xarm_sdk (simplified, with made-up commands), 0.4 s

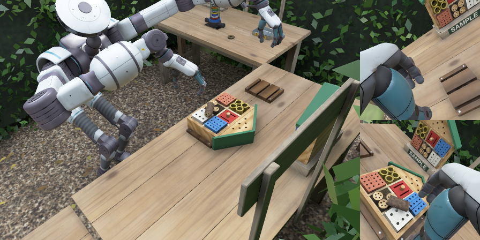R 752 -57 248, -2 9 -100, 99 14 0, 89, tips 22 3 154, 30 112 155, 6 112 155. L 940 471 244, 1 0 -100, -95 30 -1, 51, tips 21 -23 153, 30 -94 155, 6 -94 154. Camera 1230 -882 940, -40 62 -68, 87 49 -7
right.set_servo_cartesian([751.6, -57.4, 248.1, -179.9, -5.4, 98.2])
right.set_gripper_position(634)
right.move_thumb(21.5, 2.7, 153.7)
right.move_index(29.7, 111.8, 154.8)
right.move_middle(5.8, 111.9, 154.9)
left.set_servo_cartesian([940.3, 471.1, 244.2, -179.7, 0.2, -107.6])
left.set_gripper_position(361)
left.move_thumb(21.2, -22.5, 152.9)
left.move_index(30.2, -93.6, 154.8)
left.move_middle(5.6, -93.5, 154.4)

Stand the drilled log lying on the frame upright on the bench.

right.set_servo_cartesian([800.3, -49.1, 209.2, -179.8, -22.7, 102.9])
right.set_gripper_position(445)
right.move_thumb(21.6, 18.0, 153.7)
right.move_index(29.7, 100.9, 154.8)
right.move_middle(5.8, 100.0, 155.0)
left.set_servo_cartesian([940.7, 470.6, 244.0, -179.8, 0.2, -107.6])
left.move_thumb(21.3, -22.2, 152.9)
left.move_index(30.2, -93.6, 154.7)
left.move_middle(5.6, -93.6, 154.3)
